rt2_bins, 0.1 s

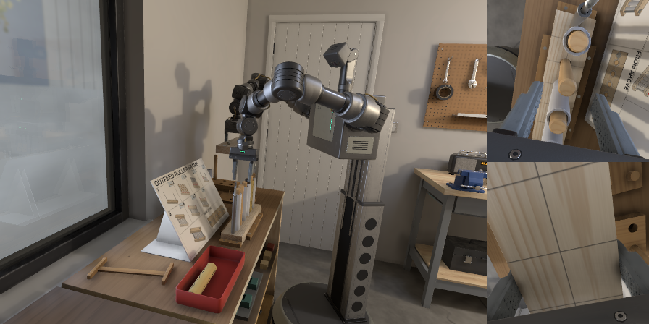R 500 -298 290, 0 0 -100, 91 -42 0, 85. L 532 159 236, 6 12 -99, 91 -42 0, 52. Camera 735 1253 545, -18 -96 -21, -98 17 6

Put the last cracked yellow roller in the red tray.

0 128 128 128 128 128 128 82 120 111 129 126 130 128 135
